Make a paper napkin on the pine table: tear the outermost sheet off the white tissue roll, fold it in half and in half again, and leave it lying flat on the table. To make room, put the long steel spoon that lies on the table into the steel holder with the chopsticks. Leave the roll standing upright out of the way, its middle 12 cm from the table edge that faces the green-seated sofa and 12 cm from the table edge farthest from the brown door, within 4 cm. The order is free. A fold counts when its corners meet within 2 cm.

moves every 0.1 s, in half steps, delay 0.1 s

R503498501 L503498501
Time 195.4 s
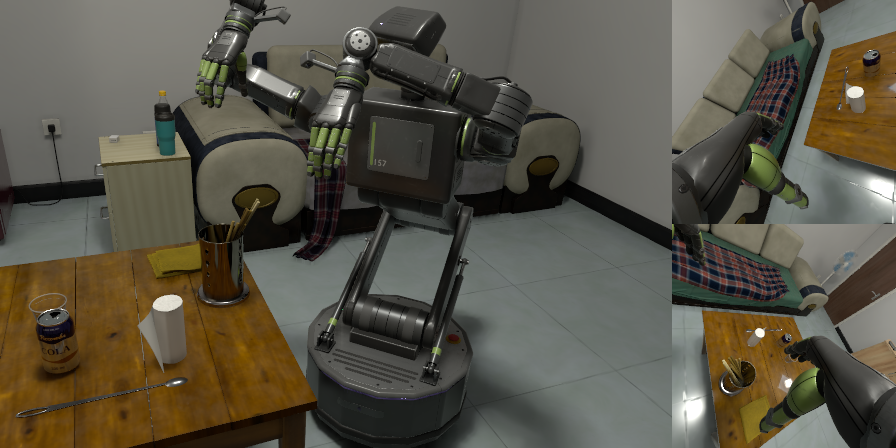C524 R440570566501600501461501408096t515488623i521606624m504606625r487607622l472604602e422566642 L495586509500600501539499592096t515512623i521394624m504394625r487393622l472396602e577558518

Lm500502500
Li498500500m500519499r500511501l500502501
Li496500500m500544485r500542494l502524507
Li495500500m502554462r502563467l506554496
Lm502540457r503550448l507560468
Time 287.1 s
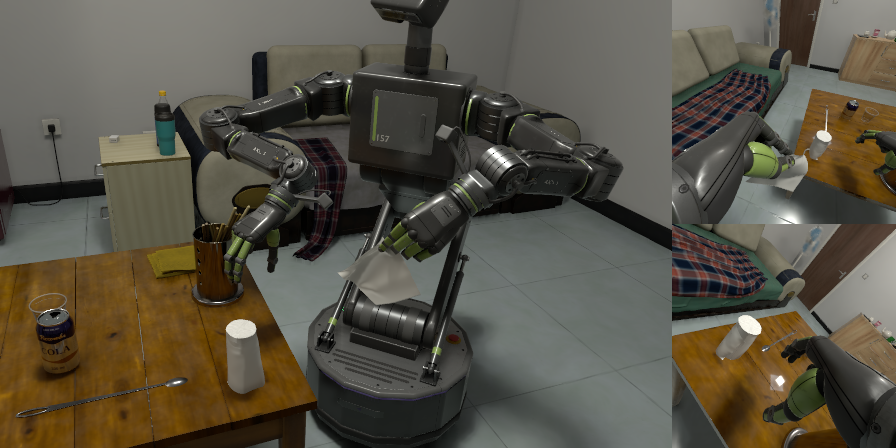C524 R459644504488599487433483428080t515499625i524594625m507594626r490541566l478539560e430593585 L522607465446576535554500584000t515461625i518448626m506455563r490457556l478458551e623585511

hold
R500498500
hold
R501498502
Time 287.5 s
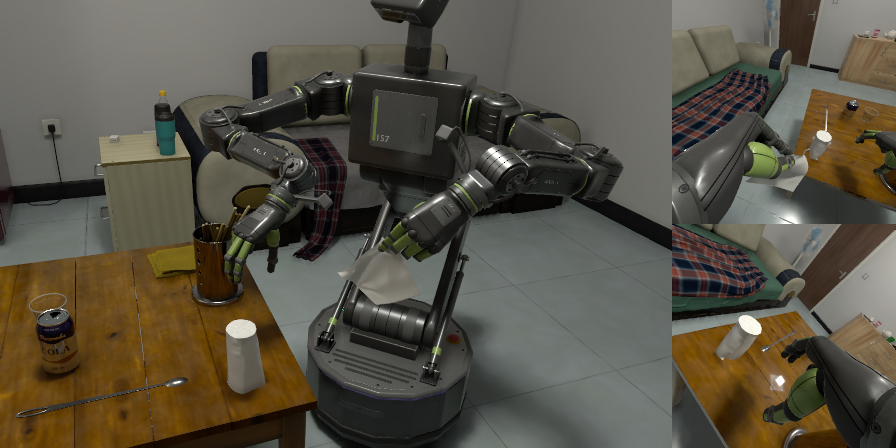C524 R459644504488599488433483428080t515499625i524594625m507594626r490541566l478539560e430593585 L522607465446576535554500584000t515461625i518448626m506455563r490457556l478458551e623585511

hold
hold
hold
Rt513488498i497502500m497514498r499498504l501500504
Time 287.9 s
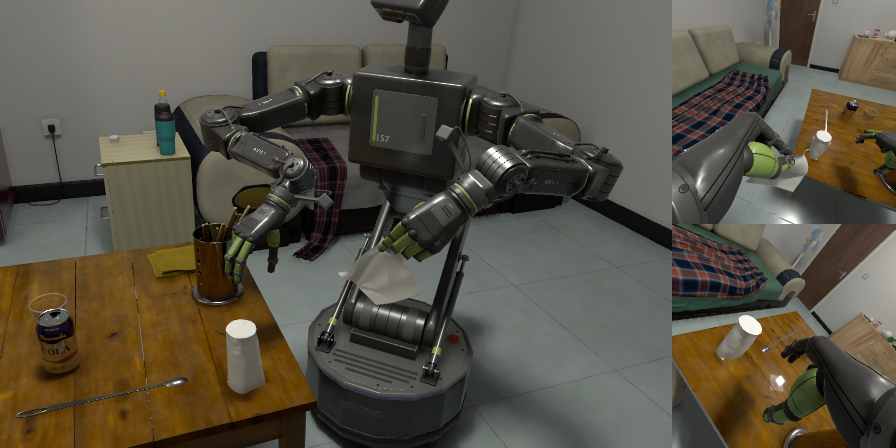C524 R460644504488599487433483428080t515499625i524594625m507594626r490541566l478539560e430593585 L522607465446576535554500584000t515461625i518448626m506455563r490457556l478458551e623585511

Ri498514496r499501507l501501506
Rt514490498m498514498r498501507l499501506
Rt514496498i500511497m500511498r499502508l498501507
Rt514499498i500505499m500509498r499503508l499502507
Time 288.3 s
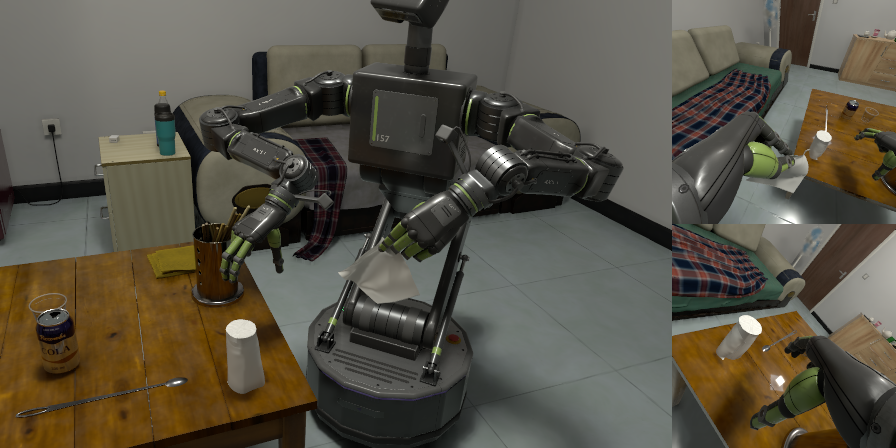C524 R460644504488599488433483428096t530486622i522607622m504610624r489541573l478540566e430593585 L522607465446576535554500584000t515461625i518448626m506455563r490457556l478458551e623585511

Rt515500497i500503499m500507498r500503508l499502507
Rt515500497i500504499m500505500r500504508l499503506
Rt513501496m500504500r500505507l500504506
Rt512501496i500503499m500504500r500505507l500504506
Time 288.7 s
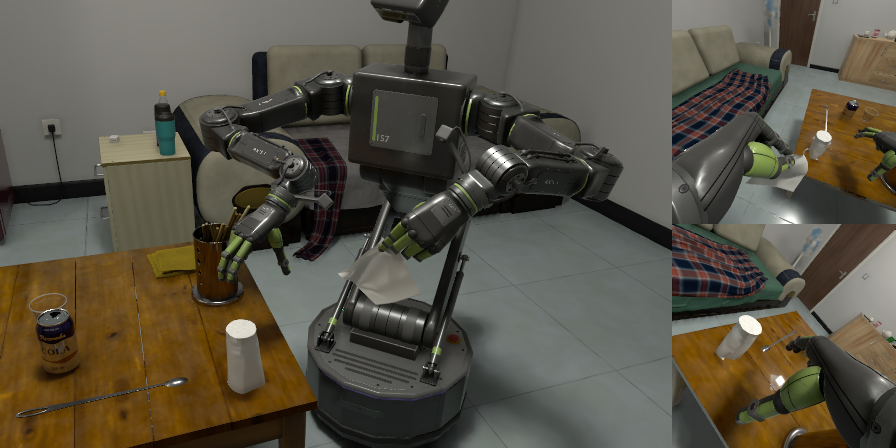C524 R460644504488599488433483428096t549486619i522613620m504620622r489545584l476542575e430593585 L522607465446576535554500584000t515461625i518448626m506455563r490457556l478458551e623585511

Rt511501496i501504499r500506507l500505506
Rt508500497r500506507l500505506
Rt507501497i501504498r499507507l500506506
Rt509501496r500507506l500506505
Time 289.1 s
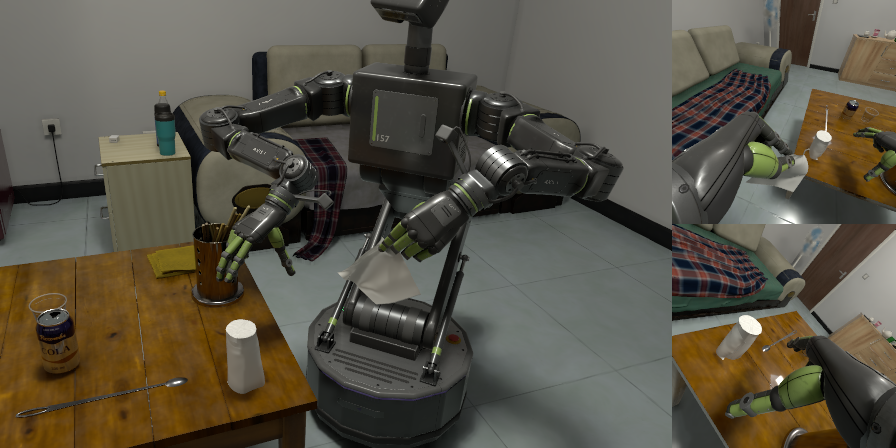C524 R460644504488599488433483428096t562487614i523618619m504623622r488552593l477548583e430593585 L522607465446576535554500584000t515461625i518448626m506455563r490457556l478458551e623585511

Rt509501496i500502499r500508506l499507505
Rt508501496r500508506l499507505
Rt511502494r500509505l499508504
Rt512503493r499509505l499508504
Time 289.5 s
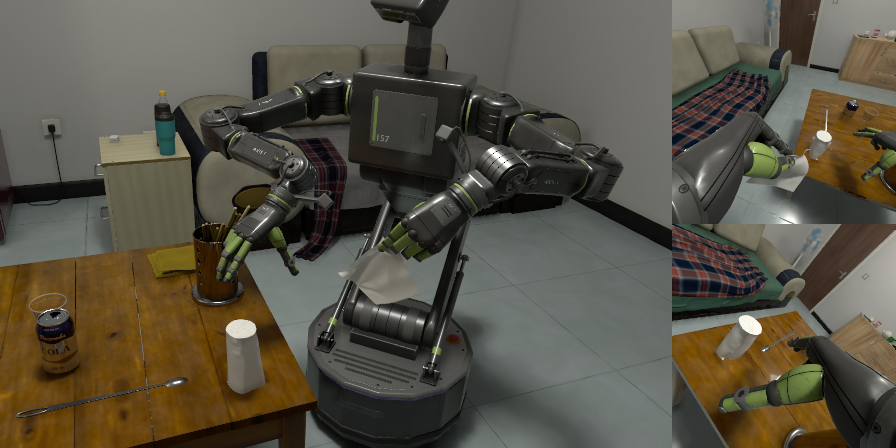C524 R460644504488599488433483428096t573488609i523620617m504623622r488562601l476557590e430593585 L522607465446576535554500584000t515461625i518448626m506455563r490457556l478458551e623585511

Rt512503492r499510504l499508503
Rt512503492r499510504l499509503
Rt511504491r500511503l499509502
Rt511504490r500511502l499509502
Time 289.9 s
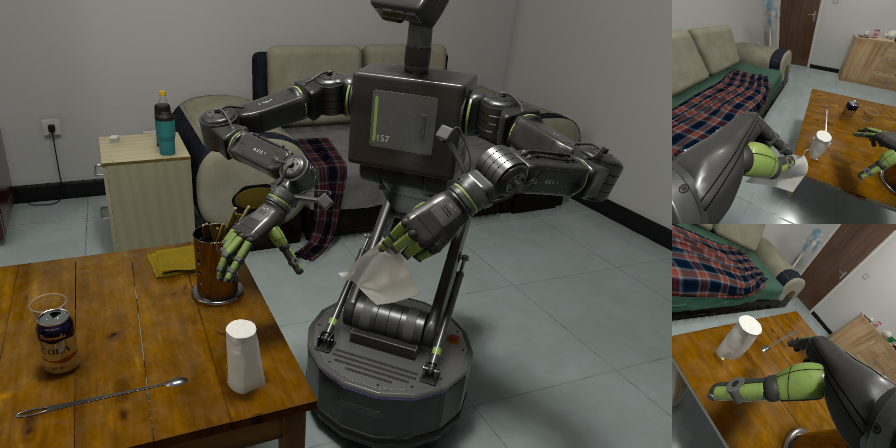C524 R460644504488599488433483428096t589493598i523620618m504623622r487575607l474568594e430593585 L522607465446576535554500584000t515461625i518448626m506455563r490457556l478458551e623585511

Rt511504489r500511502l498509501
Rt509504491r499512501l498510501
Rt508504492r499512500l498510500
Rt507504491r499512500l498510500
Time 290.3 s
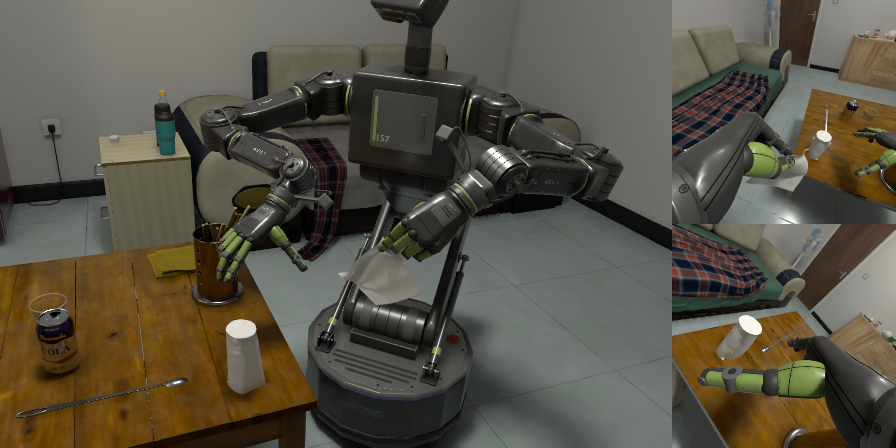C524 R460644504488599488433483428096t602498585i523620618m504623622r487590609l472581596e430593585 L522607465446576535554500584000t515461625i518448626m506455563r490457556l478458551e623585511

Rt508505489r499509500l498510499
Rt507504489r500506501l498509498
Rt506505490r500505501l498508499
Rt506505488r500504501l498506500
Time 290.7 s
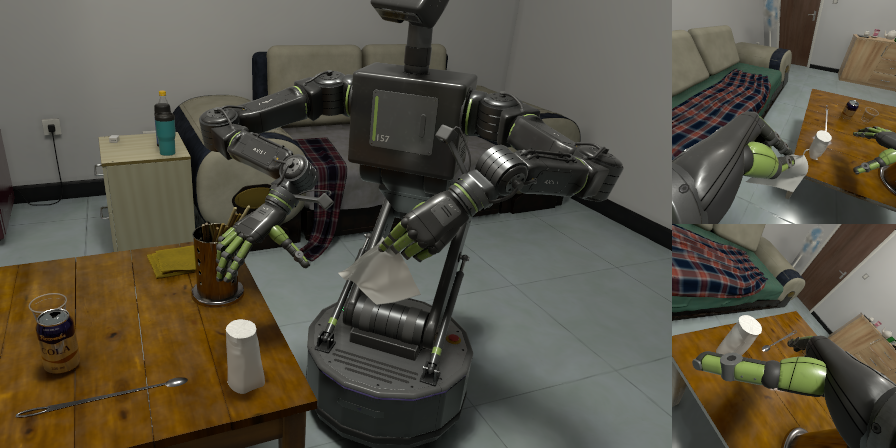C524 R460644504488599488433483428096t612504572i523620618m504623622r486602610l470593595e430593585 L522607465446576535554500584000t515461625i518448626m506455563r490457556l478458551e623585511

Rt506505488r500504501l499504500
Rt505505489r500504501l499504500
Rt504506489r500504501l499504500
Rt504507488r499504501l499504500
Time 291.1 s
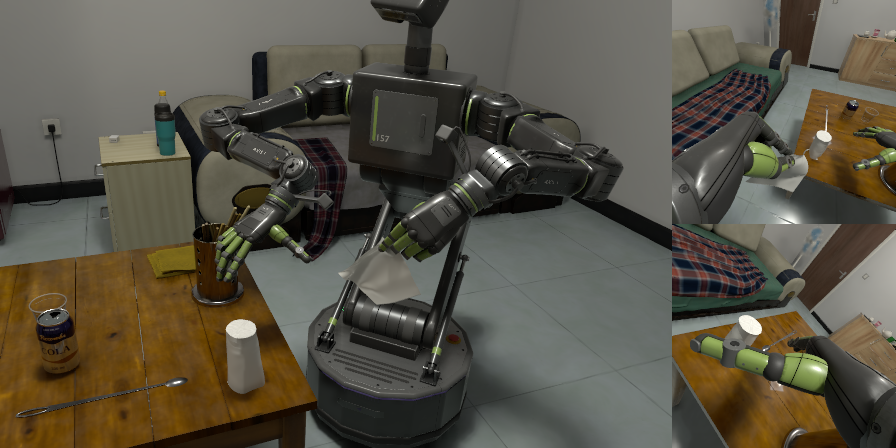C524 R460644504488599488433483428096t619510558i523620618m504623622r486608611l468600595e430593585 L522607465446576535554500584000t515461625i518448626m506455563r490457556l478458551e623585511

Rt503506488r499504500l499504500
Rt502505490r500505500l499504499
Rt501503494r500505500l499504499
Rr500504500l499504499
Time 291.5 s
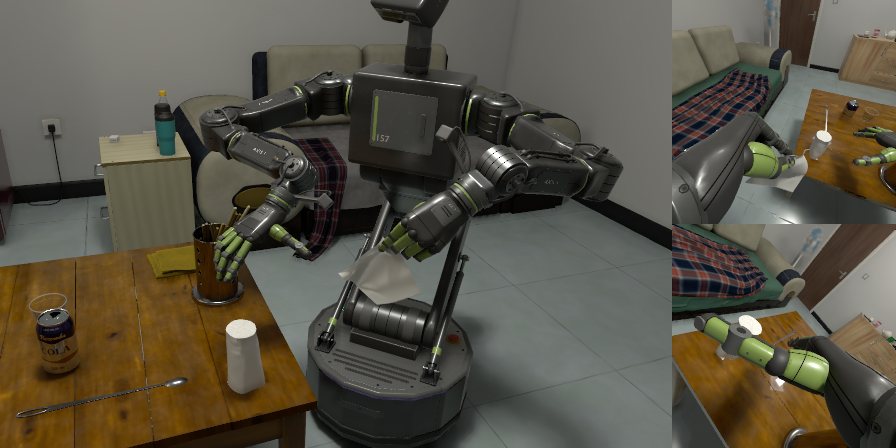C524 R460644504488599488433483428088t623518544i523620618m504623622r485613612l467605594e430593585 L522607465446576535554500584000t515461625i518448626m506455563r490457556l478458551e623585511

Rr500504500l499504499
Rr500504500l499504499
Rr500504499l499503499
Rr499505499l499503499
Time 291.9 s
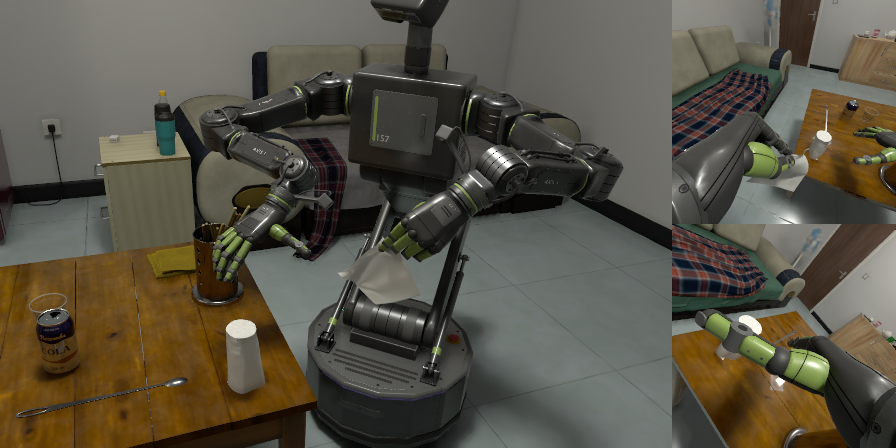C524 R460644504488599488433483428088t623519542i523620618m504623622r485619612l466611593e430593585 L522607465446576535554500584000t515461625i518448626m506455563r490457556l478458551e623585511

Rl499504499
Rr500504499l499503498
Rr500504499l499504498
Rr500504499l498504497
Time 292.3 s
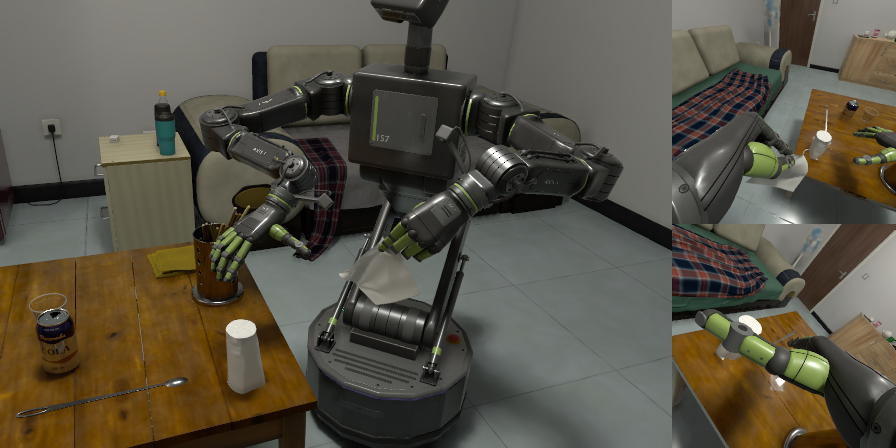C524 R460644504488599488433483428088t623519542i523620618m504623622r485625610l465615591e430593585 L522607465446576535554500584000t515461625i518448626m506455563r490457556l478458551e623585511

R501498502r500504499e504522502
Rr500504498l499503497e508552509
R501500502r500504498l499503498e515568512
Rr499504498e520572513
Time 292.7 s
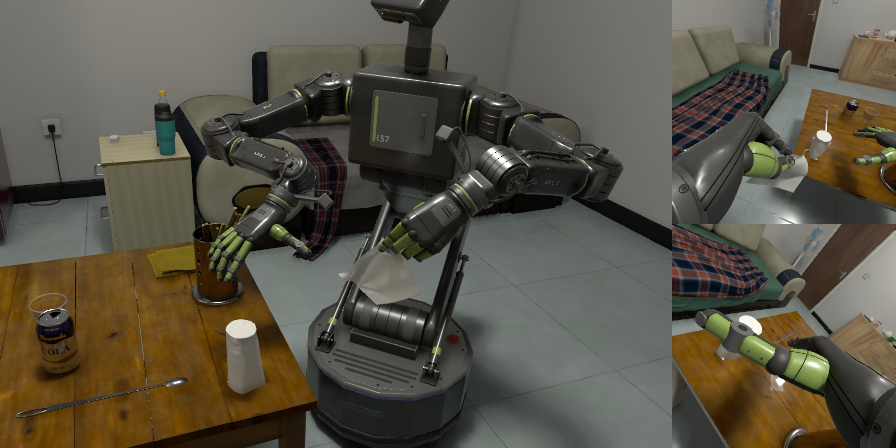C524 R460644504488599488433483428088t623519542i523620618m504623622r484630608l463620588e431599586 L522607465446576535554500584000t515461625i518448626m506455563r490457556l478458551e623585511

Rr499503498l499502498e525572513
Rr499503498e531570512
Rr500503498e537570510
Re540566508
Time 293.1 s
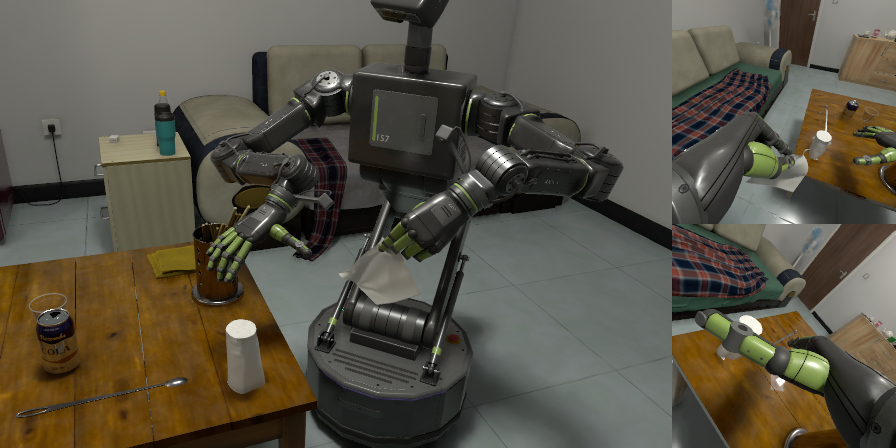C524 R460644504488599488433483428088t623519542i523620618m504623622r483635606l462623585e437614588 L522607465446576535554500584000t515461625i518448626m506455563r490457556l478458551e623585511

Rr500502499e546564507
Rr500502499e554562507
Rr500502499e560560505
Rr500502499e565556502
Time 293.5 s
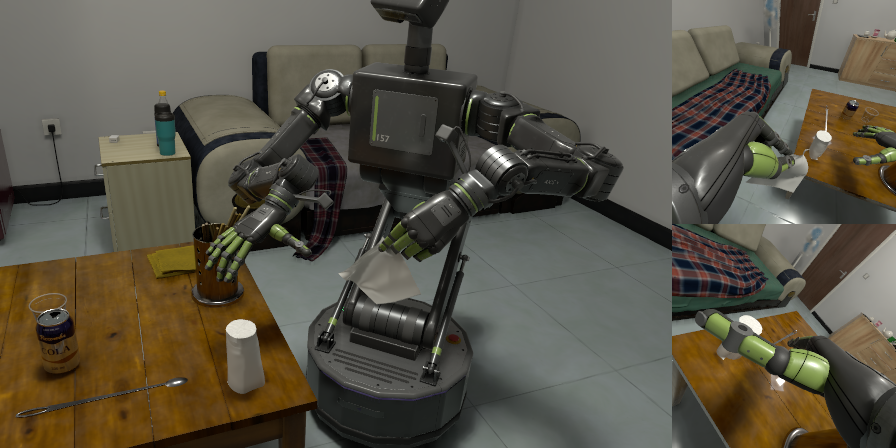C524 R460644504488599488433483428088t623519542i523620618m504623622r483638604l462623585e447628590 L522607465446576535554500584000t515461625i518448626m506455563r490457556l478458551e623585511

Re568550500
Re574546499
Re581540497
Re581532494
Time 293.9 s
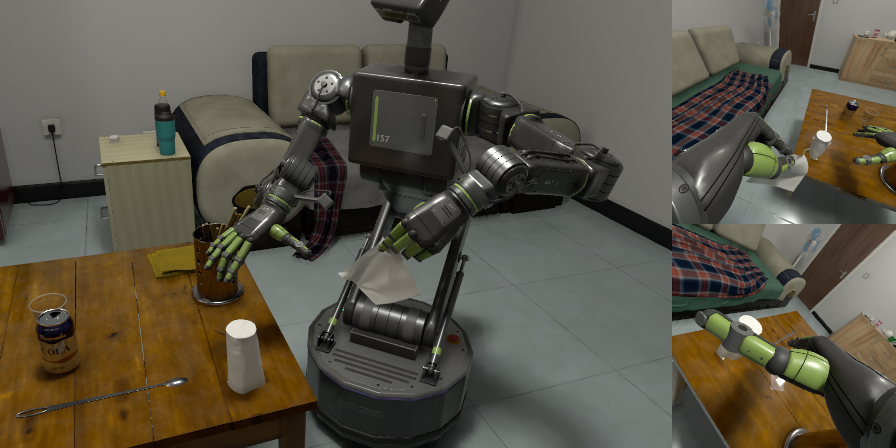C524 R460644504488599488433483428088t623519542i523620618m504623622r483640603l462623585e462640590 L522607465446576535554500584000t515461625i518448626m506455563r490457556l478458551e623585511

R498498501e554520497
R498498501500500500500e521506499
R498498501
hold
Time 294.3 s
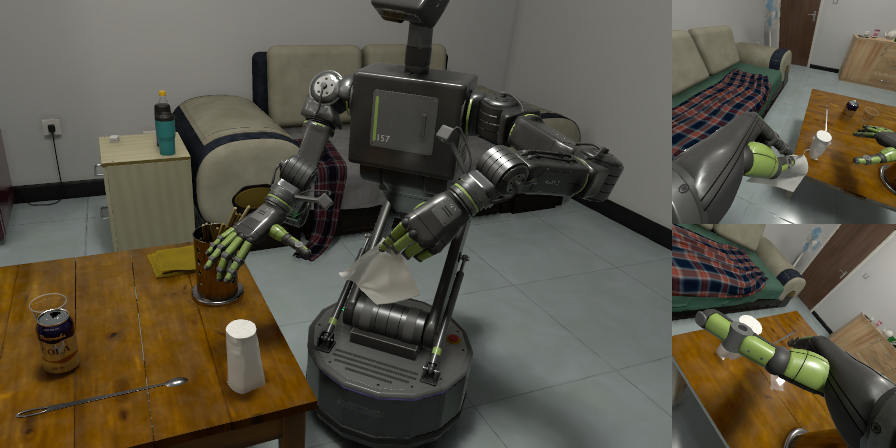C524 R460644504488599488433483428088t623519542i523620618m504623622r483640603l462623585e474644589 L522607465446576535554500584000t515461625i518448626m506455563r490457556l478458551e623585511

hold
hold
hold
hold
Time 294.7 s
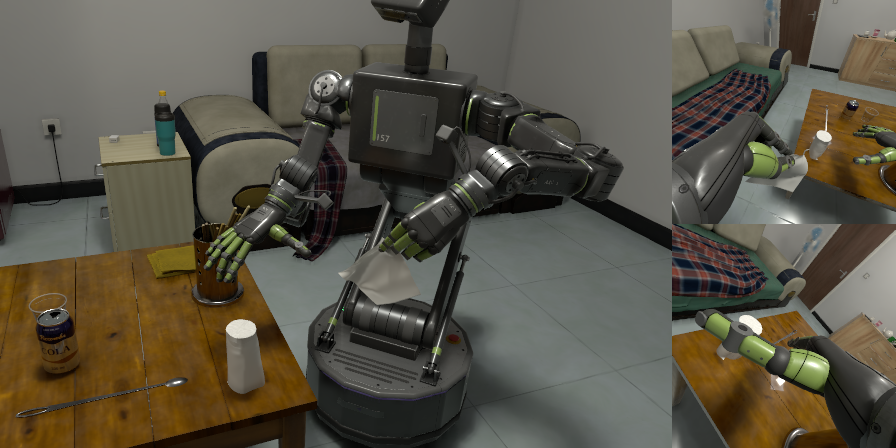C524 R460644504488599488433483428088t623519542i523620618m504623622r483640603l462623585e474644589 L522607465446576535554500584000t515461625i518448626m506455563r490457556l478458551e623585511

hold
R499498503
hold
hold
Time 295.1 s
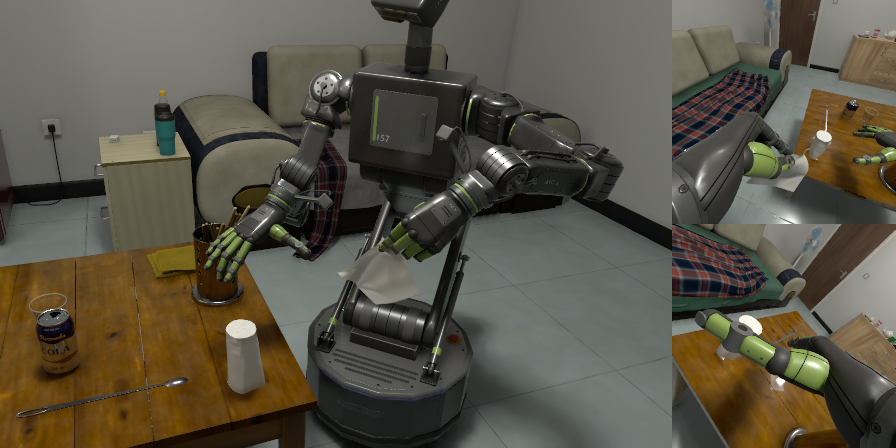C524 R460644504488599488433483428088t623519542i523620618m504623622r483640603l462623585e474644589 L522607465446576535554500584000t515461625i518448626m506455563r490457556l478458551e623585511

hold
hold
hold
hold
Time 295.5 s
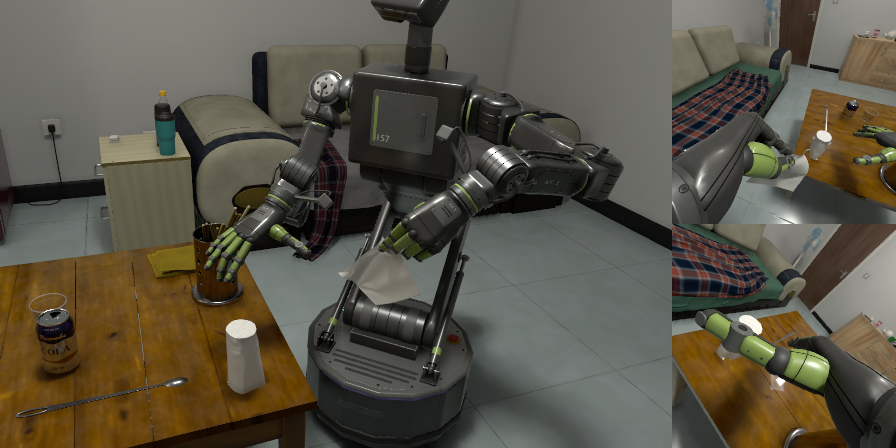C524 R460644504488599488433483428088t623519542i523620618m504623622r483640603l462623585e474644590 L522607465446576535554500584000t515461625i518448626m506455563r490457556l478458551e623585511

hold
hold
hold
hold
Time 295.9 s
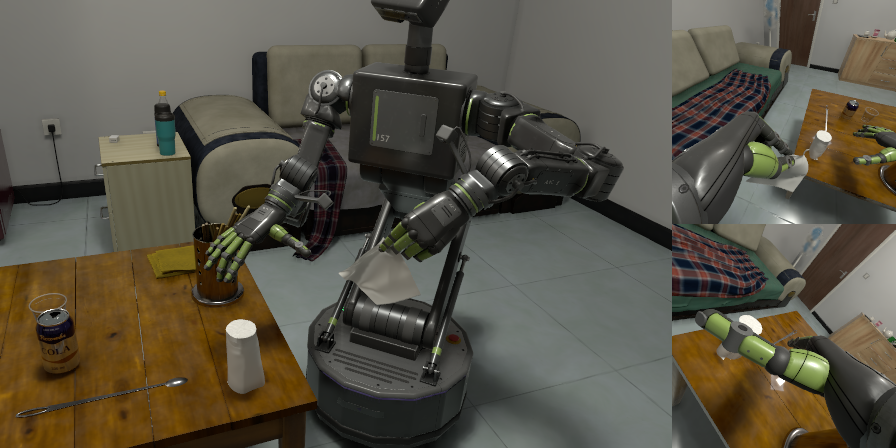C524 R460644504488599488433483428088t623519542i523620618m504623622r483640603l462623585e474644590 L522607465446576535554500584000t515461625i518448626m506455563r490457556l478458551e623585511

hold
hold
hold
hold
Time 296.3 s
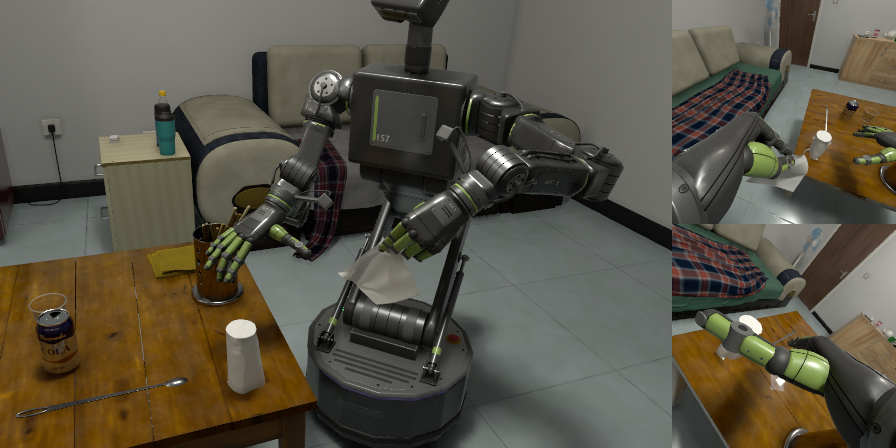C524 R460644504488599488433483428088t623519542i523620618m504623622r483640603l462623585e474644590 L522607465446576535554500584000t515461625i518448626m506455563r490457556l478458551e623585511

hold
hold
hold
hold
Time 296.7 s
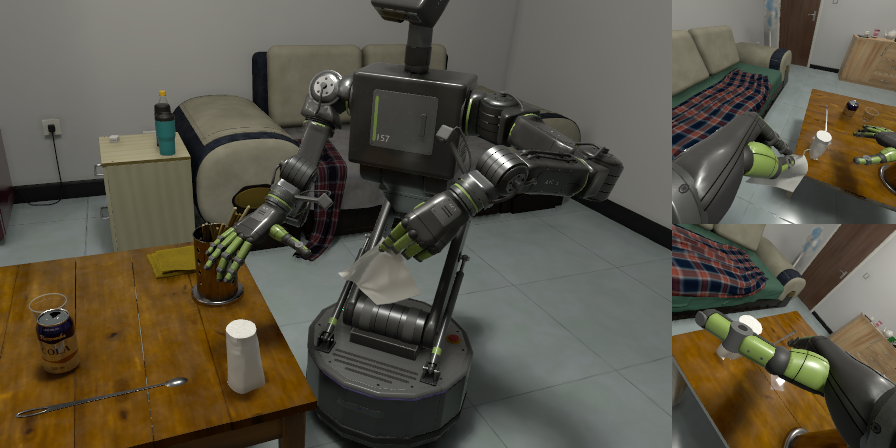C524 R460644504488599488433483428088t623519542i523620618m504623622r483640603l462623585e474644590 L522607465446576535554500584000t515461625i518448626m506455563r490457556l478458551e623585511

hold
hold
hold
hold
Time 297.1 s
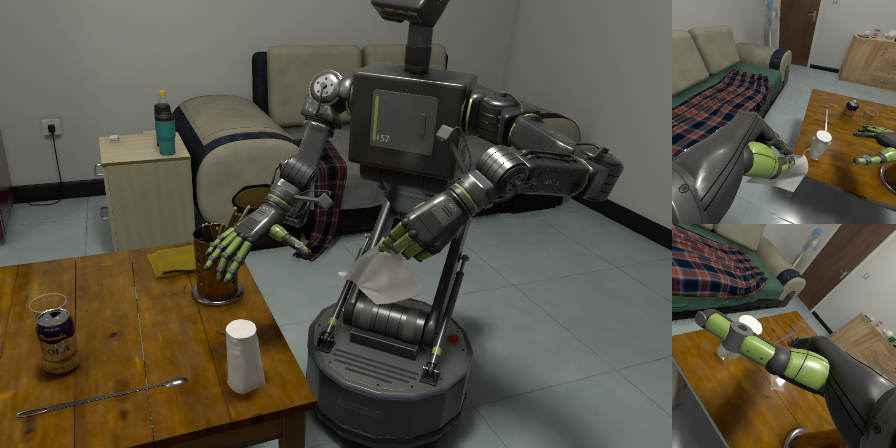C524 R460644504488599488433483428088t623519542i523620618m504623622r483640603l462623585e474644590 L522607465446576535554500584000t515461625i518448626m506455563r490457556l478458551e623585511

hold
hold
hold
hold
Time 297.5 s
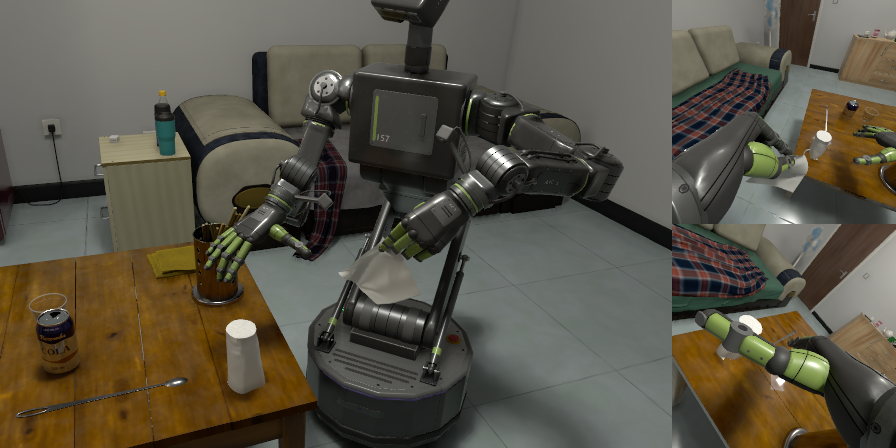C524 R460644504488599488433483428088t623519542i523620618m504623622r483640603l462623585e474644590 L522607465446576535554500584000t515461625i518448626m506455563r490457556l478458551e623585511

hold
hold
Rt499510504i500504498m500502499
Rt490536516i501510493m500509496r500501499
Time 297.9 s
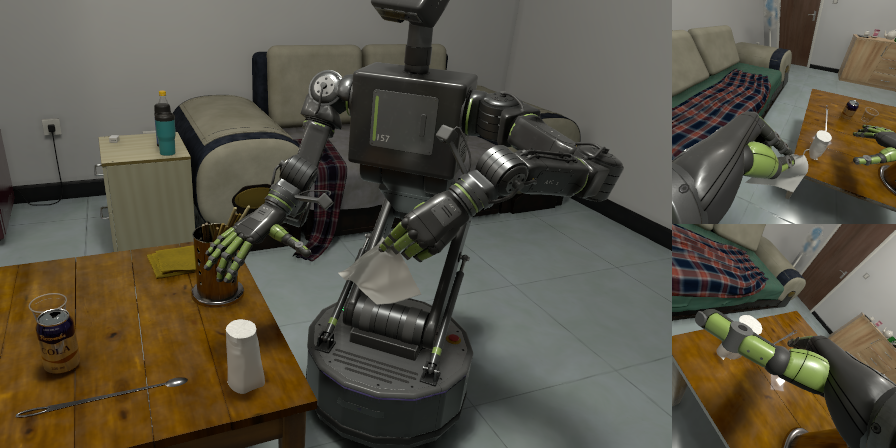C524 R460644504488599488433483428087t623519542i523620618m504623622r483640603l462623585e474644590 L522607465446576535554500584000t515461625i518448626m506455563r490457556l478458551e623585511

Rt468561526i503518485m500515492r500503497
Rt439570527i503520482m500524485r499504495l499500500
Ri503514486m500517488r499504495
Rm500510491l499500500
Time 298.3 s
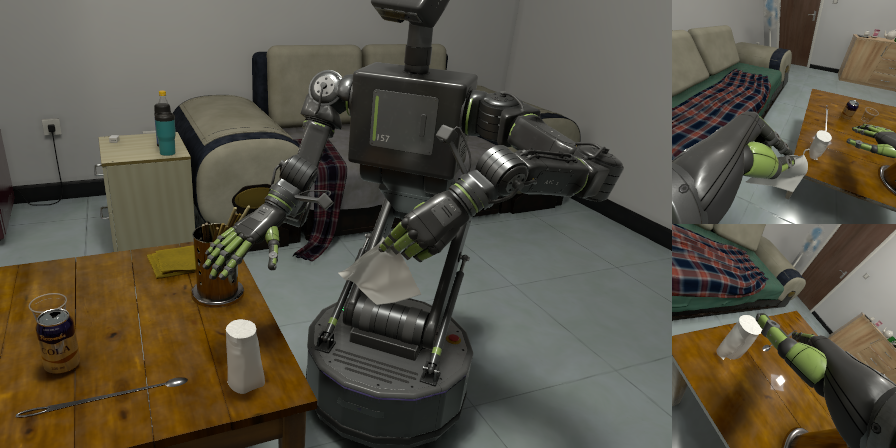C524 R460644504488599488433483428038t582588573i525637604m504645610r483643600l461623585e474644590 L522607465446576535554500584000t515461625i518448626m506455563r490457556l478458551e623585511

Ri501504495m500506494
Rt492504500
Rt494503500
Ri500503497m500497502
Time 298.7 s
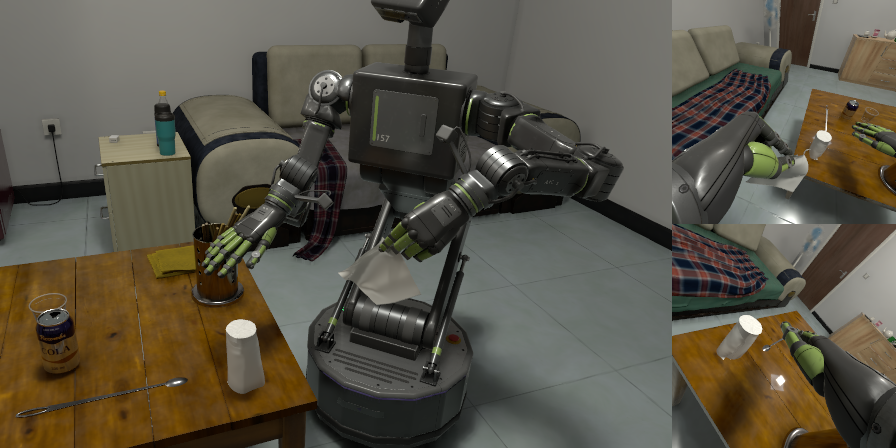C524 R460644504488599488433483428029t559603574i526640602m504654602r482645597l460623585e474644590 L522607465446576535554500584000t515461625i518448626m506455563r490457556l478458551e623585511

Ri497489510m500490510
Ri497490509m500488511
Rm500488510
Ri499493505m500489508
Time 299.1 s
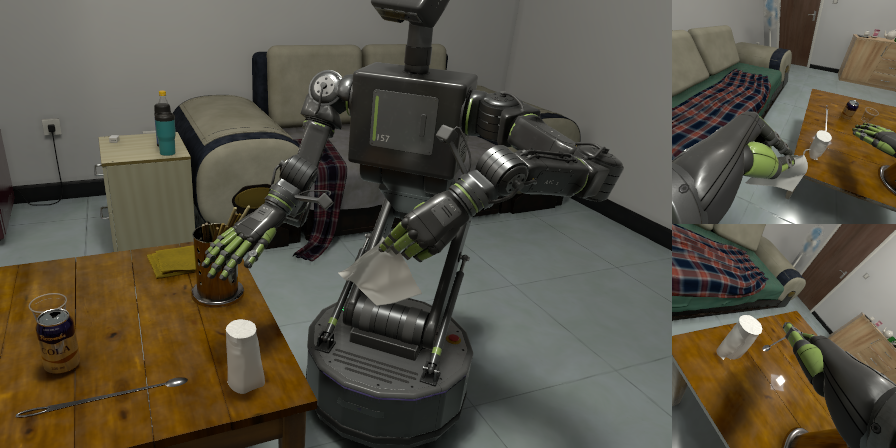C524 R460644504488599488433483428018t556604575i524631610m504643612r482645597l460623585e474644590 L522607465446576535554500584000t515461625i518448626m506455563r490457556l478458551e623585511

Rm500490506
Ri499495504m500492504
Ri499495504m500494503
Ri499494504m500494502
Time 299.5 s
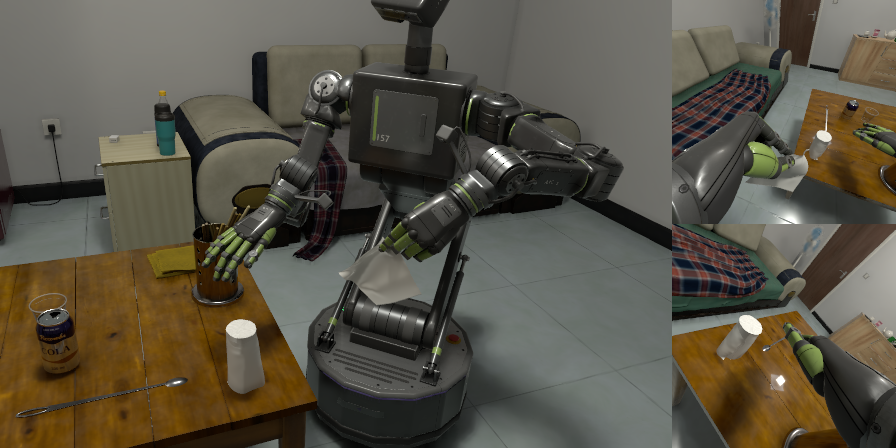C524 R460644504488599488433483428009t556604575i523625614m504630620r482645597l460623585e474644590 L522607465446576535554500584000t515461625i518448626m506455563r490457556l478458551e623585511

Ri499492505m500495502
Ri500494503m500496501
hold
hold
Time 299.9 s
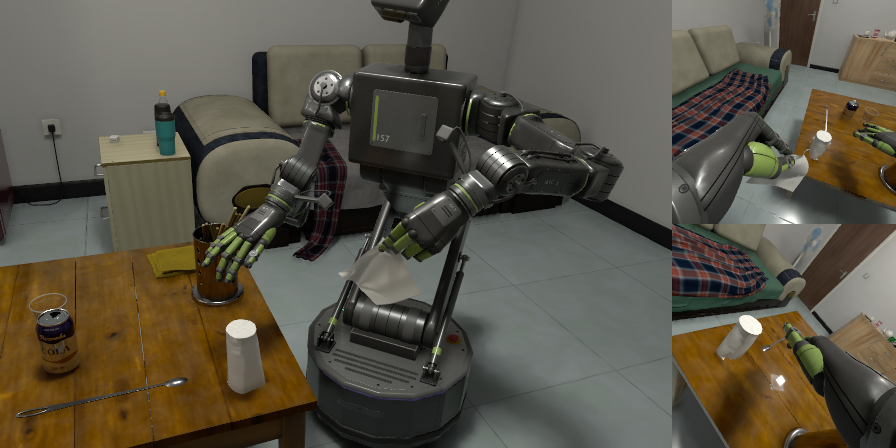C524 R460644504488599488433483428001t556604575i522616620m504624622r482645597l460623585e474644590 L522607465446576535554500584000t515461625i518448626m506455563r490457556l478458551e623585511

hold
Ri500499501
hold
Ri500500501
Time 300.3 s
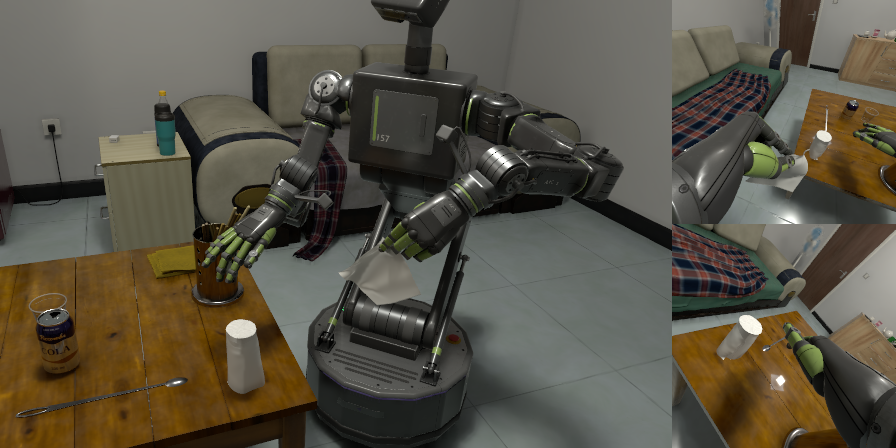C524 R460644504488599488433483428001t556604575i522616620m504624622r482645597l460623585e474644590 L522607465446576535554500584000t515461625i518448626m506455563r490457556l478458551e623585511

hold
hold
hold
hold
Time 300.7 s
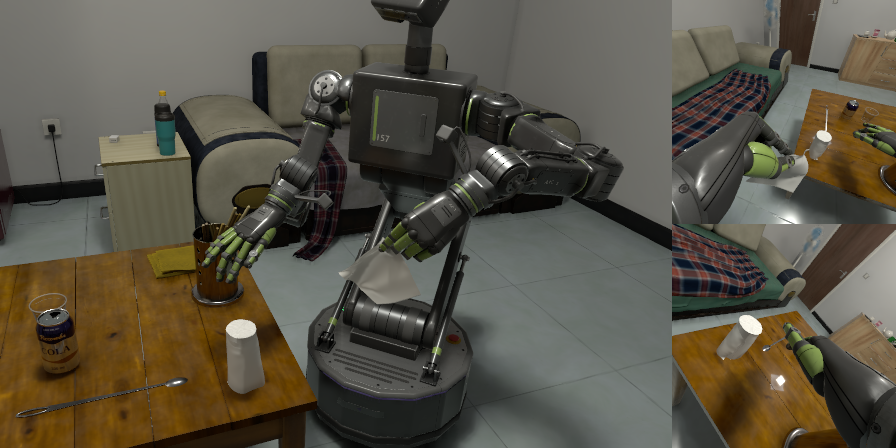C524 R460644504488599488433483428000t556604575i522614621m504624622r482645597l460623585e474644590 L522607465446576535554500584000t515461625i518448626m506455563r490457556l478458551e623585511

hold
hold
hold
hold
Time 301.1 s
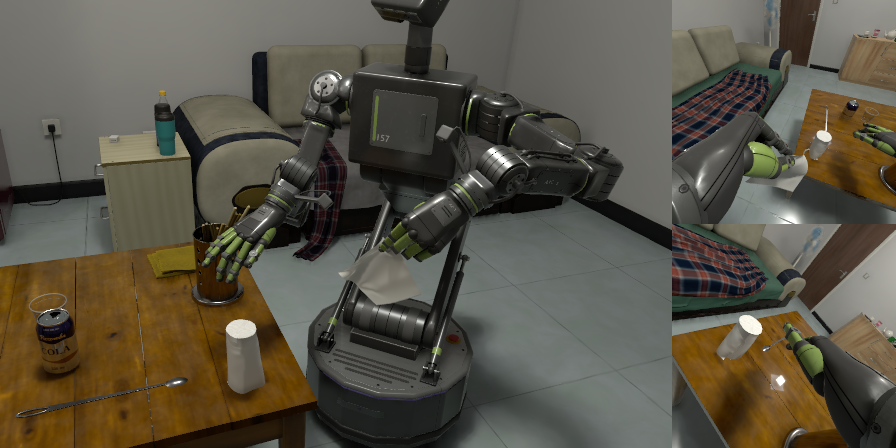C524 R460644504488599488433483428000t556604575i522614621m504624622r482645597l460623585e474644590 L522607465446576535554500584000t515461625i518448626m506455563r490457556l478458551e623585511

hold
hold
hold
hold
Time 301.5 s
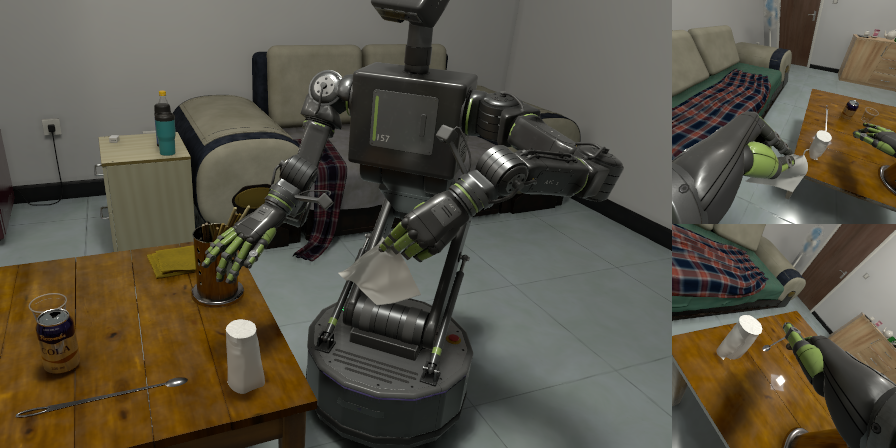C524 R460644504488599488433483428000t556604575i522614621m504624622r482645597l460623585e474644590 L522607465446576535554500584000t515461625i518448626m506455563r490457556l478458551e623585511

hold
hold
hold
hold
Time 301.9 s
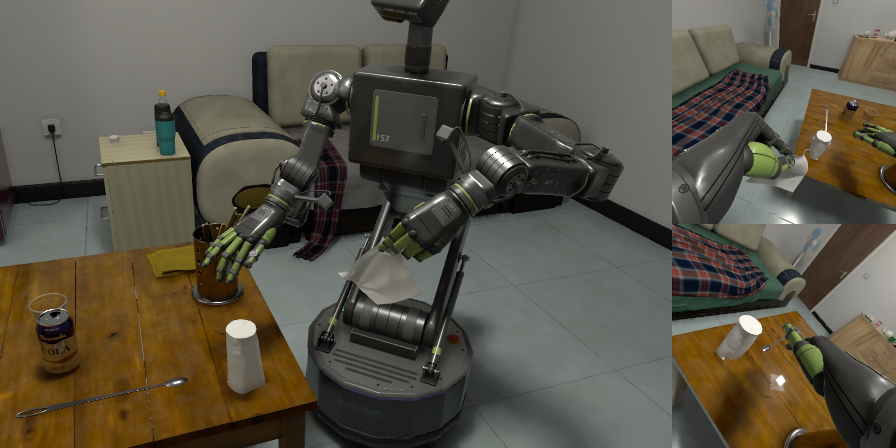C524 R460644504488599488433483428000t556604575i522614621m504624622r482645597l460623585e474644590 L522607465446576535554500584000t515461625i518448626m506455563r490457556l478458551e623585511

hold
hold
hold
hold
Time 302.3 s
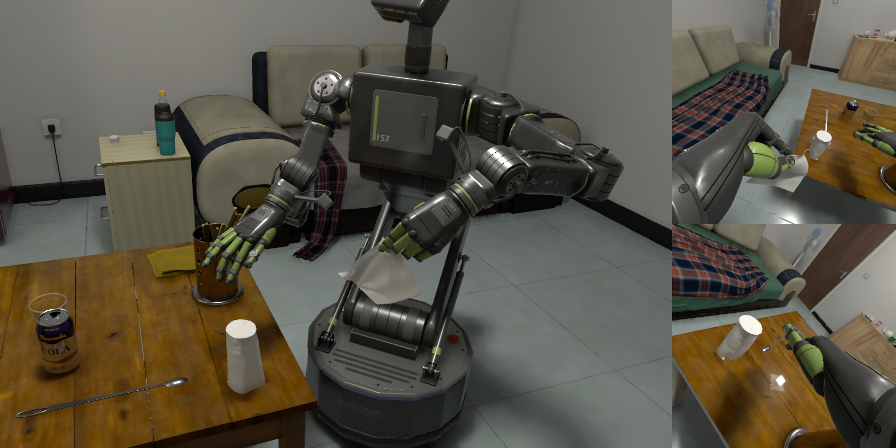C524 R460644504488599488433483428000t556604575i522614621m504624622r482645597l460623585e474644590 L522607465446576535554500584000t515461625i518448626m506455563r490457556l478458551e623585511

hold
hold
hold
hold
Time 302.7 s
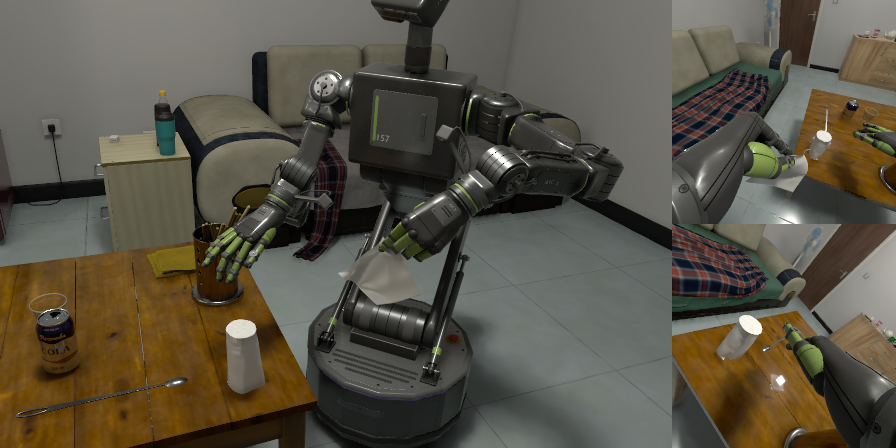C524 R460644504488599488433483428000t556604575i522614621m504624622r482645597l460623585e474644590 L522607465446576535554500584000t515461625i518448626m506455563r490457556l478458551e623585511

hold
hold
hold
hold
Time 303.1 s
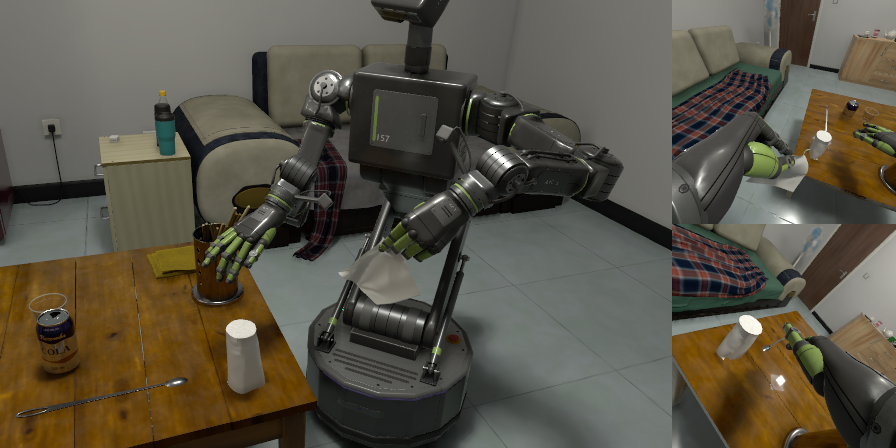C524 R460644504488599488433483428000t556604575i522614621m504624622r482645597l460623585e474644590 L522607465446576535554500584000t515461625i518448626m506455563r490457556l478458551e623585511

hold
hold
hold
hold
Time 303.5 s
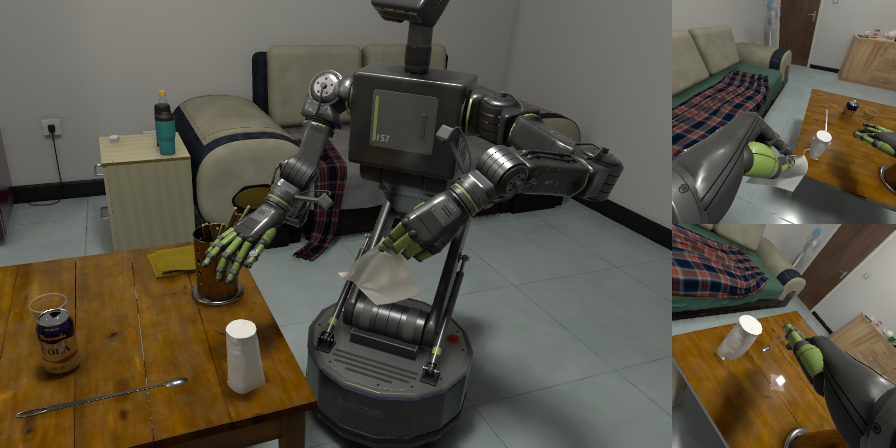C524 R460644504488599488433483428000t556604575i522614621m504624622r482645597l460623585e474644590 L522607465446576535554500584000t515461625i518448626m506455563r490457556l478458551e623585511

hold
hold
hold
hold
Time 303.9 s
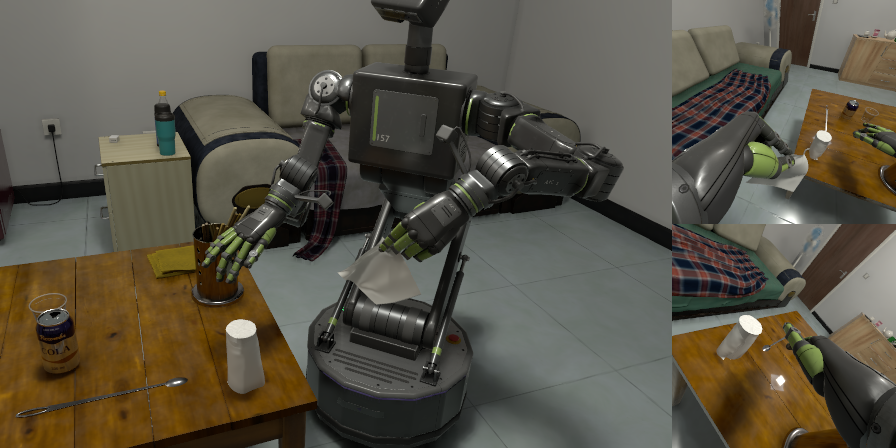C524 R460644504488599488433483428000t556604575i522614621m504624622r482645597l460623585e474644590 L522607465446576535554500584000t515461625i518448626m506455563r490457556l478458551e623585511

R496506500498500501500e491510501
R490518499497502502500e480510510
R483534496493502504500e465506524
R475550494491502508500e456500535
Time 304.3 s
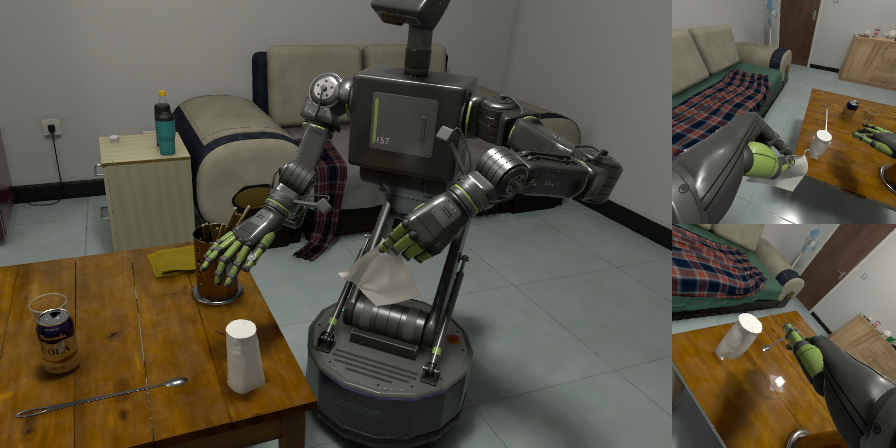C524 R458647503487598486433481428000t556604575i522614621m504624622r482645597l460623585e472645590 L522607465446576535554500584000t515461625i518448626m506455563r490457556l478458551e623586511

R470566493491504508500e469508541
R466572491489504509500
R465574489487504510500
R465572489487504510500
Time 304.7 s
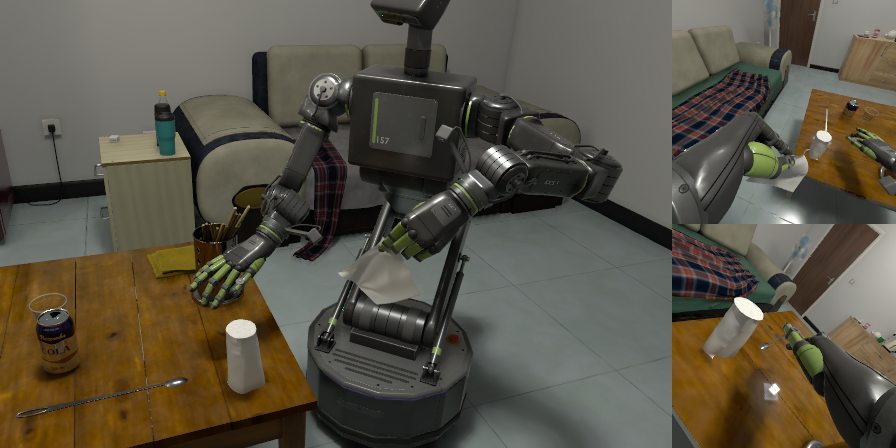C524 R451662501479596480433471432000t556604575i522614621m504624622r482645597l460623585e465647598 L522607465446576535554500584000t515461625i518448626m506455563r490457556l478458551e623586511

R466566483491502508500
R467558478493500507500
R468546471
R467538466
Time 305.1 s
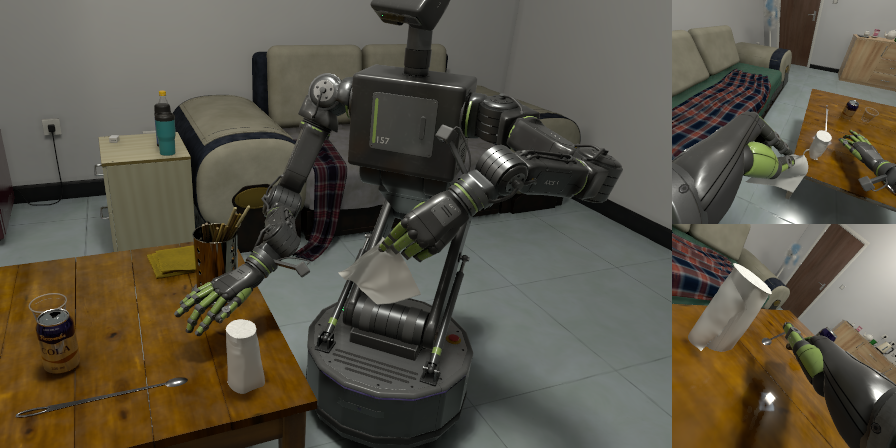C524 R444676496474593474434463434000t556604575i522614621m504624622r482645597l460623585e466649602 L522607465446576535554500584000t515461625i518448626m506455563r490457556l478458551e623586511

R470530467
R476524473
R483514480498498501500
R490508487
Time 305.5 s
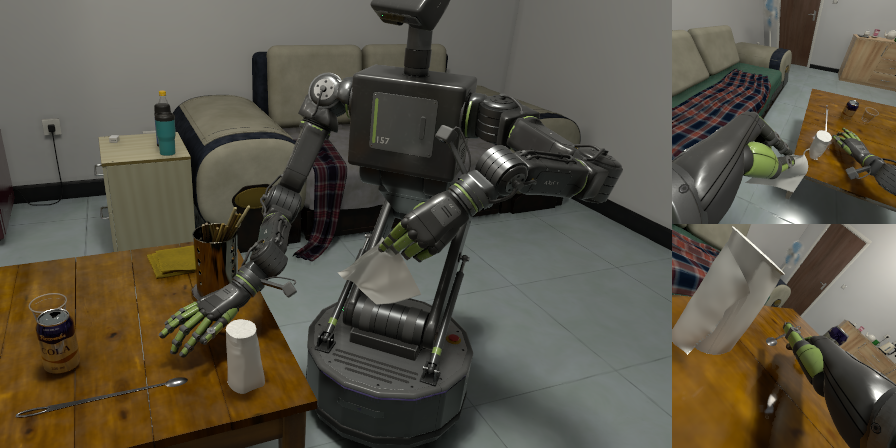C524 R438683489474593474434463434000t556604575i522614621m504624622r482645597l460623585e466646596 L522607465446576535554500584000t515461625i518448626m506455563r490457556l478458551e623586511

hold
hold
hold
hold
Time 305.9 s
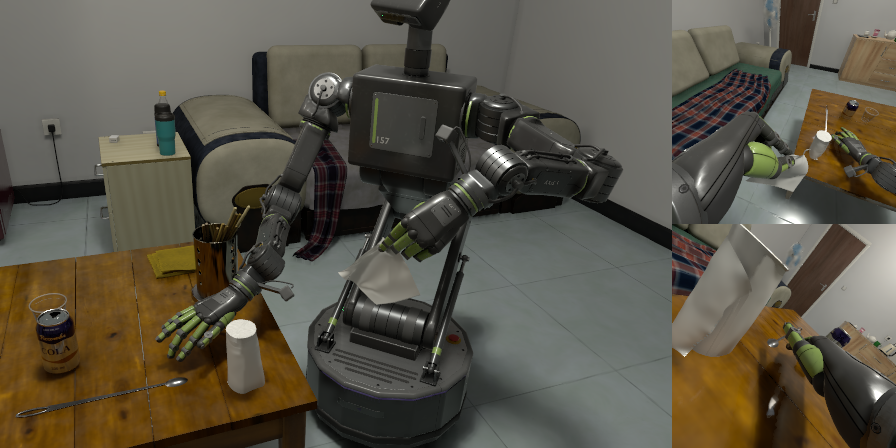C524 R437684488474593473435462434000t556604575i522614621m504624622r482645597l460623585e466645594 L522607465446576535554500584000t515461625i518448626m506455563r490457556l478458551e623586511

R498498501
hold
hold
hold
